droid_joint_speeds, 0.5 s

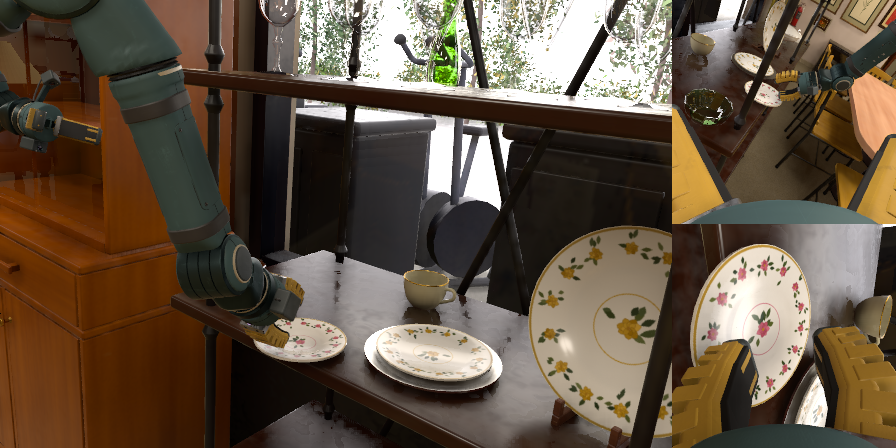R joints 19 50 -18 103 113 40 -71, 617 -348 61, 73 31 -61, 56 24 80, 38. L joints 22 29 -1 129 84 69 32, 482 137 267, 40 -91 -7, -87 -40 29, 87. Torso joints 172. Camera 168 -971 412, 63 73 -26, 77 -64 7

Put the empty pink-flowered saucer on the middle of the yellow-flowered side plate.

[0.02, 0.12, -0.04, 0.28, 0.77, 0.33, -0.51, 0.59, 0.00, 0.00, 0.00, 0.00, 0.00, 0.00, 0.00, 0.00, 0.000]
